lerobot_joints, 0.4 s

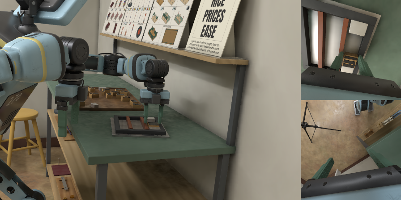R joints 141 71 -91 131 -75 98 -119, 380 -305 118, 0 0 -100, 0 100 0, 110. L joints 119 20 -80 75 84 -97 -24, 603 104 39, 0 0 -100, 98 19 0, 45. Torso joints 319. Base. Camera 626 -1198 410, -3 98 -22, 100 5 8
{"right_j1.pos": 141.2, "right_j2.pos": 70.8, "right_j3.pos": -91.1, "right_j4.pos": 131.1, "right_j5.pos": -74.7, "right_j6.pos": 98.2, "right_j7.pos": -118.7, "right_grip.pos": 100, "left_j1.pos": 118.8, "left_j2.pos": 19.7, "left_j3.pos": -80.5, "left_j4.pos": 75.2, "left_j5.pos": 83.9, "left_j6.pos": -96.8, "left_j7.pos": -24.0, "left_grip.pos": 41, "t1.pos": 318.8, "forward.pos": 0.0, "left.pos": 0.0, "turn_left.pos": 0.0}

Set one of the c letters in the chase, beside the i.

{"right_j1.pos": 141.2, "right_j2.pos": 70.9, "right_j3.pos": -91.1, "right_j4.pos": 131.1, "right_j5.pos": -74.7, "right_j6.pos": 98.1, "right_j7.pos": -118.7, "right_grip.pos": 100, "left_j1.pos": 119.3, "left_j2.pos": 19.9, "left_j3.pos": -80.0, "left_j4.pos": 75.4, "left_j5.pos": 84.3, "left_j6.pos": -97.5, "left_j7.pos": -23.8, "left_grip.pos": 41, "t1.pos": 318.9, "forward.pos": 0.0, "left.pos": 0.0, "turn_left.pos": 0.0}
